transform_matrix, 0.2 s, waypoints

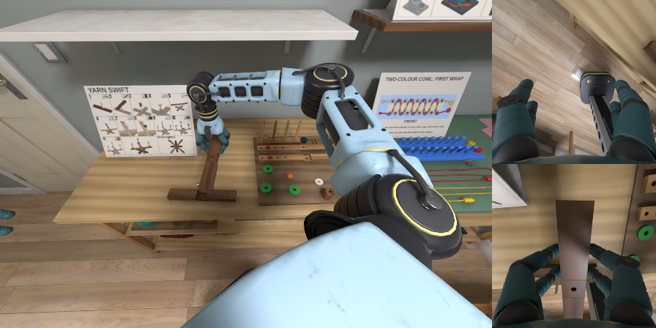R 536 -215 146, -1 -1 -100, -63 -78 1, 34, tips 19 -24 130, 19 25 131, -19 25 131, -19 -25 131. L 468 314 282, 0 0 -100, 0 -100 0, 112, tips 19 66 131, 19 -66 131, -19 -66 131, -19 66 131. Base. Head -37 51. Camera 116 -44 584, 51 -38 -78, -60 -80 0
right matrix: 0.780 -0.625 -0.014 0.536 -0.625 -0.780 -0.008 -0.215 -0.006 0.015 -1.000 0.146; gripper: 0.034; thumb: 0.019 -0.024 0.130; index: 0.019 0.025 0.131; middle: -0.019 0.025 0.131; ring: -0.019 -0.025 0.131
left matrix: 1.000 0.000 -0.002 0.468 0.000 -1.000 0.000 0.314 -0.002 0.000 -1.000 0.282; gripper: 0.112; thumb: 0.019 0.066 0.131; index: 0.019 -0.066 0.131; middle: -0.019 -0.066 0.131; ring: -0.019 0.066 0.131
base: 0.000 0.000 0.000
head: -0.639 0.885

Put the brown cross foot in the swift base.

right matrix: 0.788 -0.616 -0.005 0.539 -0.616 -0.788 -0.003 -0.211 -0.002 0.006 -1.000 0.133; gripper: 0.019; thumb: 0.019 -0.005 0.124; index: 0.019 -0.007 0.117; middle: -0.019 -0.006 0.117; ring: -0.019 0.006 0.118
left matrix: 1.000 0.000 -0.001 0.467 0.000 -1.000 0.001 0.313 -0.001 -0.001 -1.000 0.282
